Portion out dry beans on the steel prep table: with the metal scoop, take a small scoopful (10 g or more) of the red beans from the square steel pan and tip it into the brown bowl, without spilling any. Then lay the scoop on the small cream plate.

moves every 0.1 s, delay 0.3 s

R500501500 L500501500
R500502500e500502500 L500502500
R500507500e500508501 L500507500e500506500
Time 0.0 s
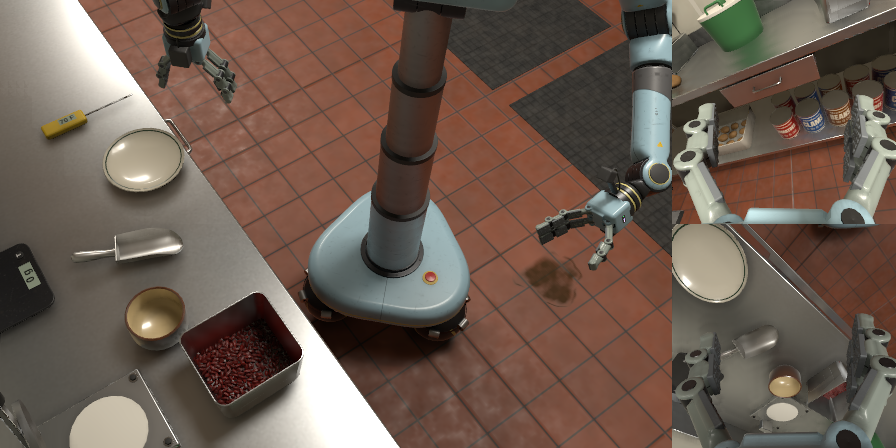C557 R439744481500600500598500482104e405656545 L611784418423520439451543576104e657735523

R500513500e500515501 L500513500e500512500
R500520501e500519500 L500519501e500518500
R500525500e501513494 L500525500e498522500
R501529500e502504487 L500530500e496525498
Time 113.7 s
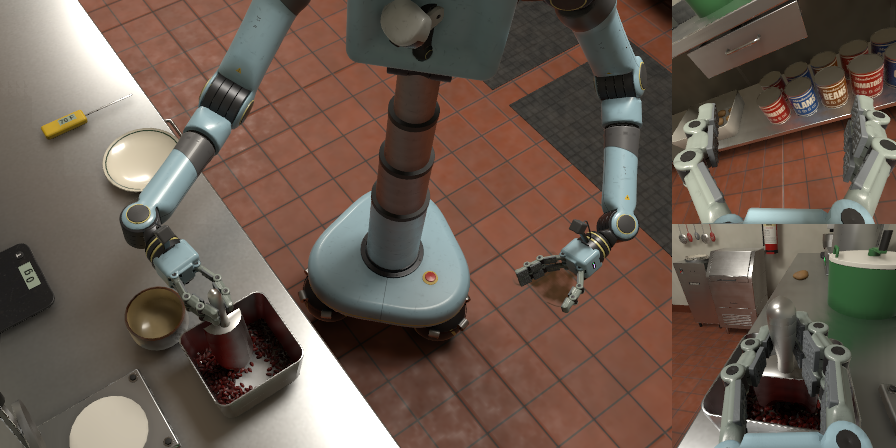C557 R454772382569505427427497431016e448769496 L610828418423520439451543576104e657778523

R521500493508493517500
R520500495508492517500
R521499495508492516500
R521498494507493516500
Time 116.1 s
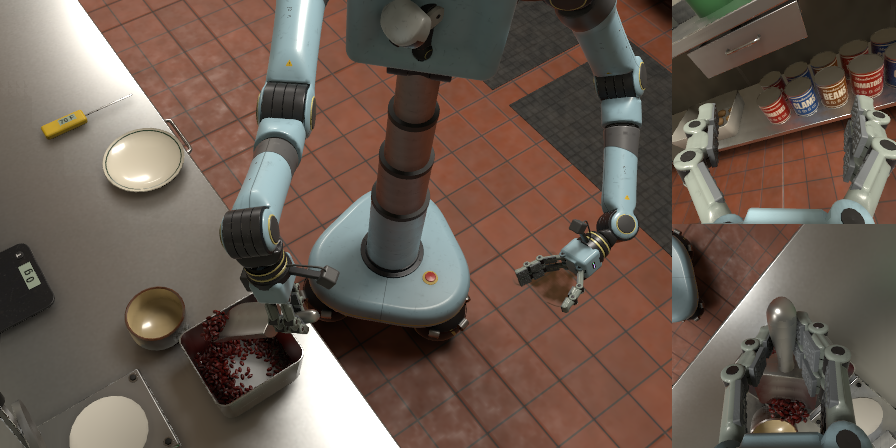C557 R487766374525596486479491403016e482734458 L610828418423520439451542576104e657778523

hold
hold
hold
R490496503499501501500
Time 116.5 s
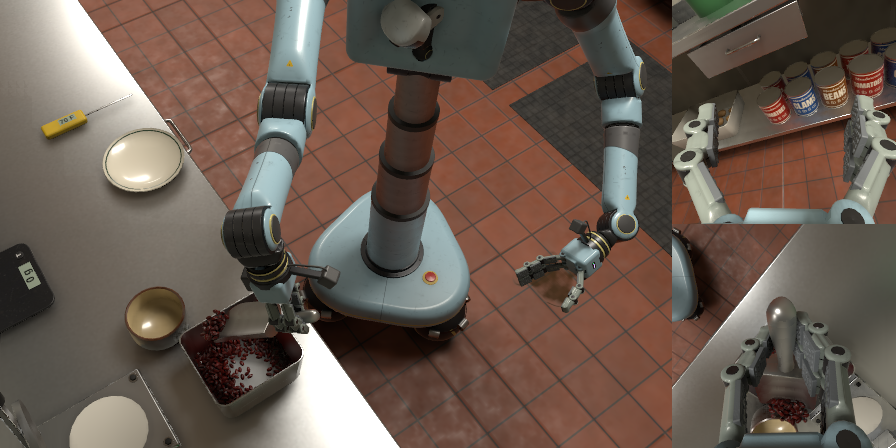C557 R487766374525596486479491403016e482734458 L611828418423520439451542576104e657778523

R479492506498502502500
R467494509497503503500
R461500510496503503500
R458506511496504503500
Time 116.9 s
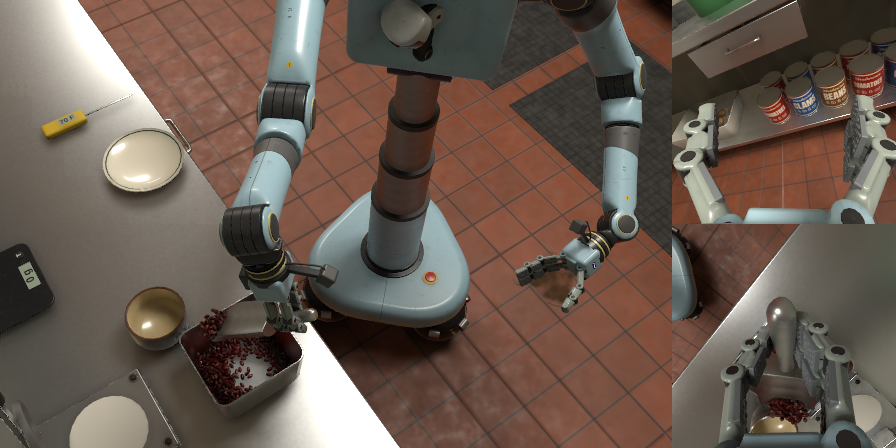C557 R483764375523596484478489403016e480736459 L611828418423520439451542576104e657778523

R458510510496504503500
R458513510496504504500
R459514510496503504500
R469510511496501502500
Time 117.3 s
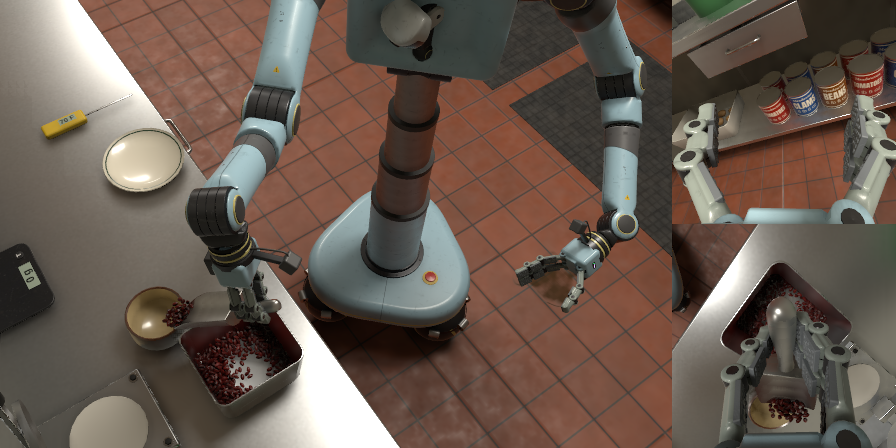C557 R467765379519596477473483405016e472743464 L611828418423520440451542576104e657778523

R481505511495499499500
R491501510495497497500
R495499510494495495500
R497498510494494495500
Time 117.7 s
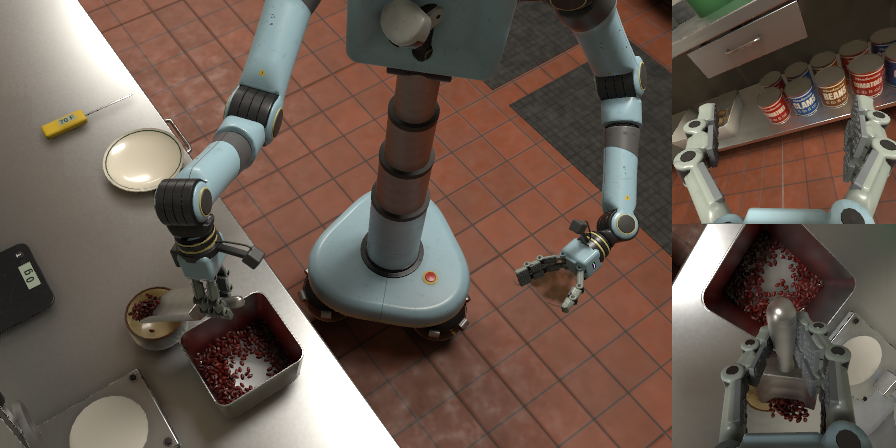C557 R454769384516594471472476407016e464750470 L610828418423520440451543576104e657778523

R497498511494495495500
R498497511494495495500
R498497510494495495500
R498498510494494495500
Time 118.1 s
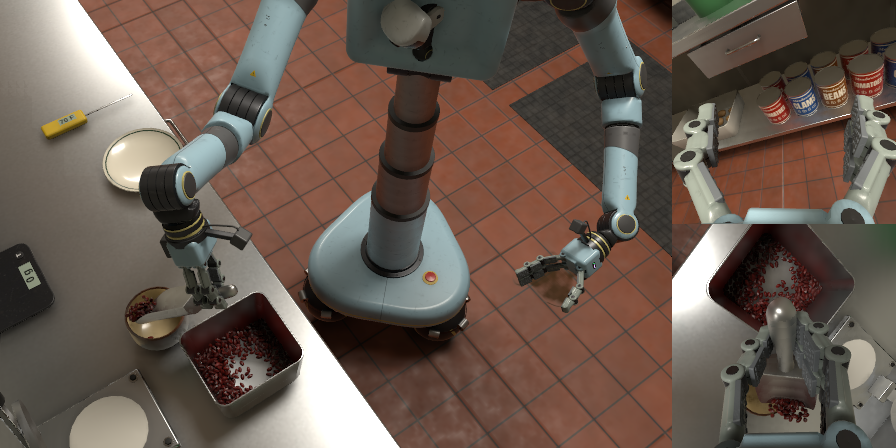C557 R452769388525590464477470407016e459755476 L610828418423520440451542576104e657778523

R498498510494494494500
R498497511494494494500
R497498510494495495500
R498498507
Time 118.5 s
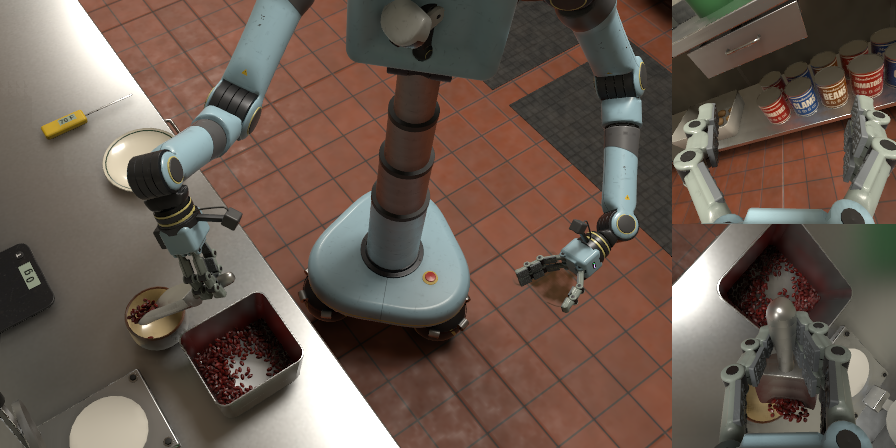C557 R452767392536584459482463409016e453758482 L611828418423520439451542576104e657778523

R500500503499499499500
hold
hold
hold
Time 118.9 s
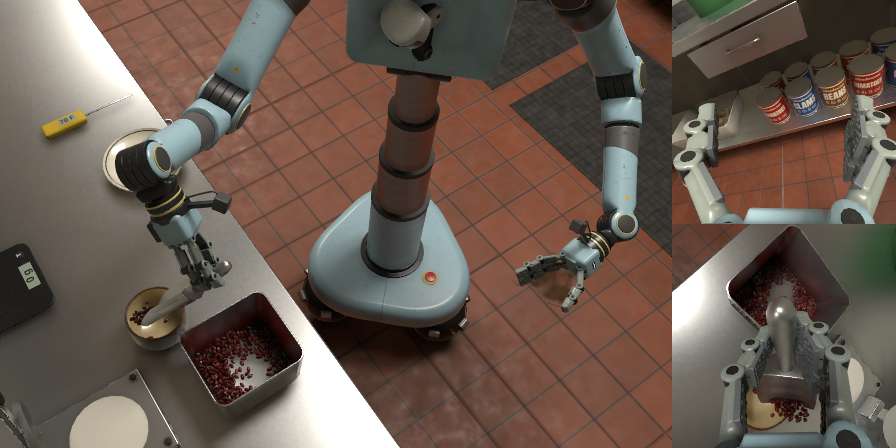C557 R451767394541580456484459410016e449760486 L610828418423520439451543576104e657778523

hold
hold
hold
hold
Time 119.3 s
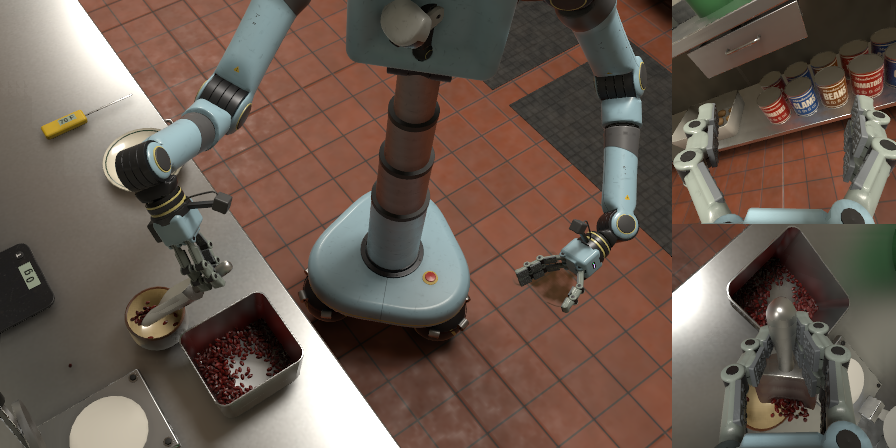C557 R451767394541580457484459410016e449760486 L610828418423520439451543576104e657778523

hold
hold
R498505503
R496511506
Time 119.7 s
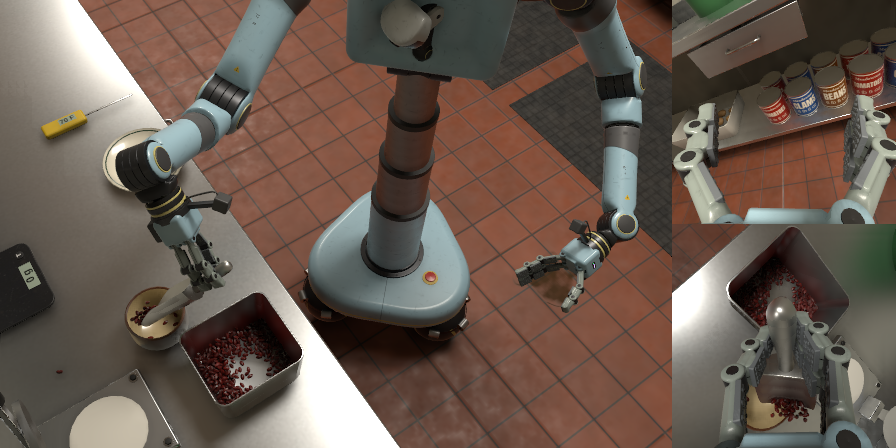C557 R451767394541580457484459410016e449760486 L610828418423520439451543576104e657778523

R494517509
R494519510499500499500
R493515512497498497500
R492509513495497494500
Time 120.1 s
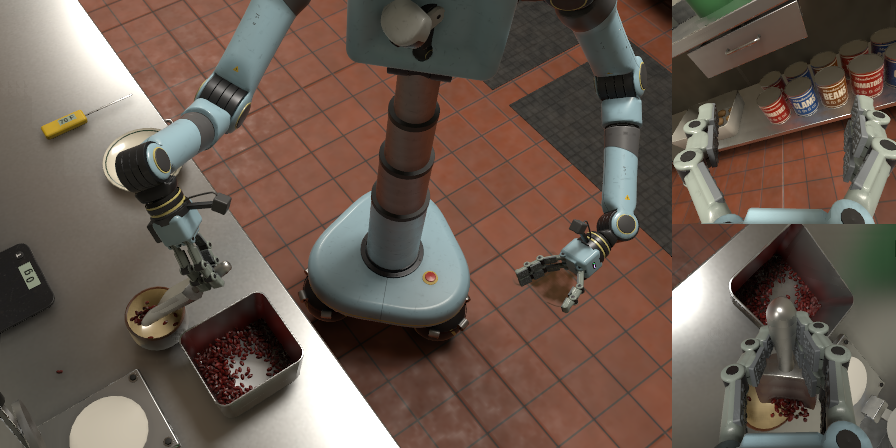C557 R449771397541580457484459410016e448762489 L610828418423520439451542576104e657778523

R492501513492496492500
R493495512490495490500
R493492512490495489500
R492492512490495489500
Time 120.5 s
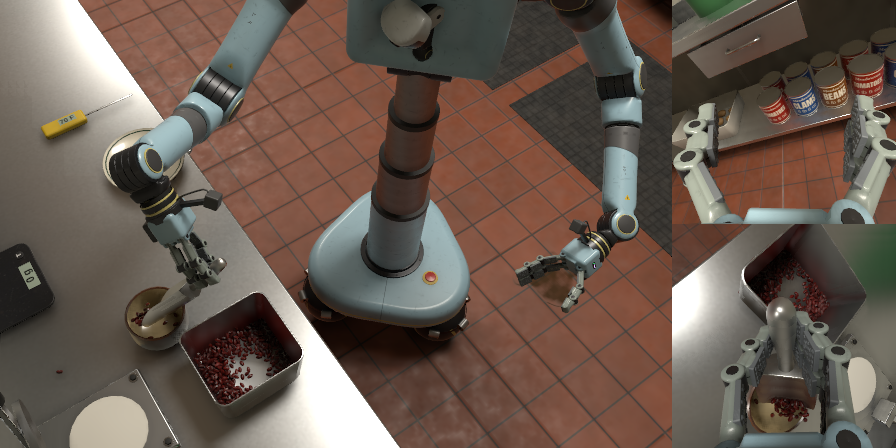C557 R447774401548574453484455412016e442764497 L610828418423520440451542576104e657778523

R492493512490497490500
R492494511489498490500
R492495510489499490500
R491495510489499490500
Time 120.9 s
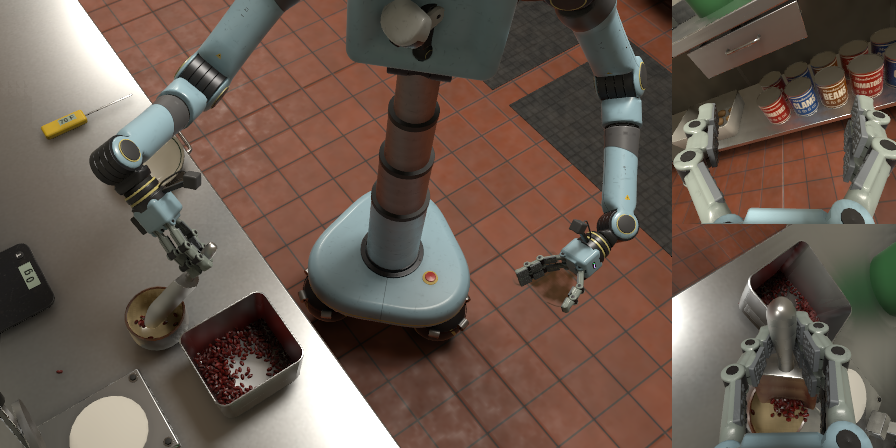C557 R444771406562557446482444419016e434764507 L610828418423520440451542576104e657778523

R490497509490499490500
R490499509490500490500
R491500509490500490500
R491501509491500491500
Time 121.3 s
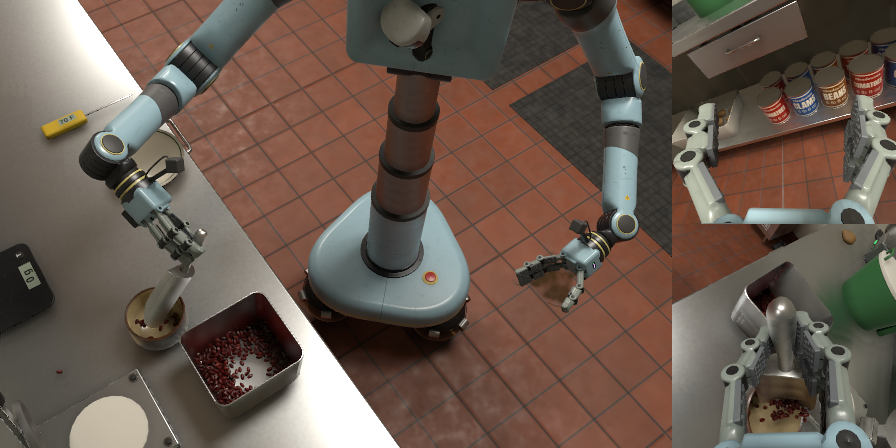C557 R441769409570541441476436427016e430763516 L611828418423520440451543576104e657778523

R490501508492500491500
R489501507492500490500
R489501507493500489500
R489501507493499489500
